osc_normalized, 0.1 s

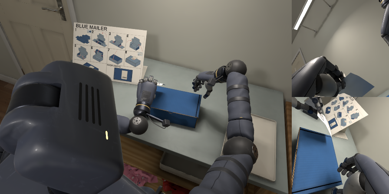R 707 -136 941, 2 3 -100, 50 86 4, 39, tips 15 19 124, 21 74 125, 4 74 125, -13 75 121, -28 76 109. L 617 65 990, 89 24 -38, -39 2 -92, 0, tips 15 -43 123, 20 -54 125, 4 -53 125, -12 -48 120, -27 -51 109. Base. Camera -59 -184 1601, 67 28 -69, 40 -92 1

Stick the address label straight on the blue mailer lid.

[0.006, 0.007, -0.003, -0.008, 0.001, 0.020, 0.17, 0.000, 0.000, 0.000, 0.000, 0.000, 0.000, 0.000, 0.000, 0.000, 0.000, 0.000, 0.000, 0.000, 0.000, 0.000, 0.039, -0.128, 0.002, 0.001, -0.007, 0.013, 1.00, 0.000, 0.000, 0.000, 0.000, 0.000, 0.000, 0.000, 0.000, 0.000, 0.000, 0.000, 0.000, 0.000, 0.000, 0.000, 0.000, 0.000, 0.000]
